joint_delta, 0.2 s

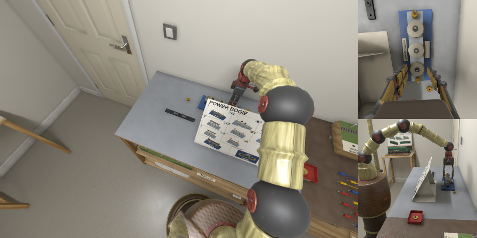R joints -30 43 18 63 0 57 -79, 671 375 104, -1 0 -100, 94 33 -1, 59. Torso joints 252. Base. Camera 30 243 885, 36 33 -87, 68 -73 0

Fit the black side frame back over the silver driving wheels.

R483478496510500513517481
